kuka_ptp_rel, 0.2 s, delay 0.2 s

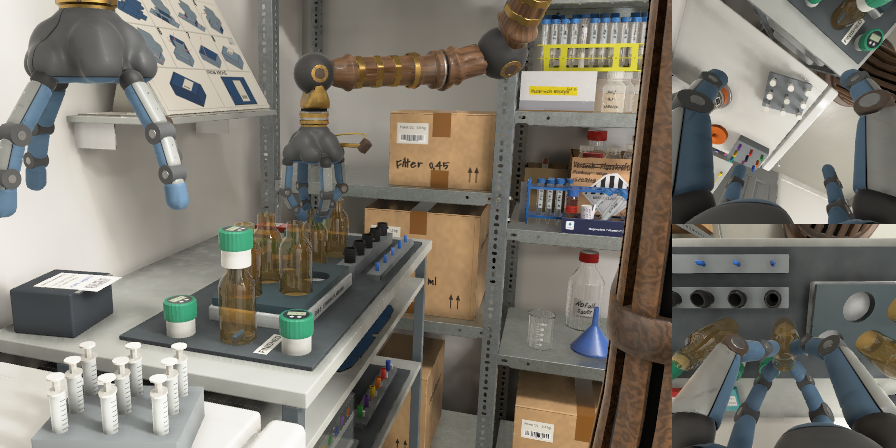R joints 55 45 -101 98 44 -87 -7, 592 -184 138, 0 0 -100, 57 82 0, 26, tips 0 -23 177, 23 0 178, 0 23 178, -22 0 178. L joints 94 58 -102 121 57 -97 118, 476 452 291, 0 0 -100, -1 -100 0, 195, tips 0 110 179, 110 0 179, 0 -110 179, -110 0 179. Torso joints 673. Base. Camera -71 910 398, 48 -85 -22, -87 -49 1

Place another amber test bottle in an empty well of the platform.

R: PTP_REL {A1 -0.55, A2 0.49, A3 1.11, A4 1.77, A5 0.63, A6 -1.92, A7 0.99}
R: GRIP(10.9)
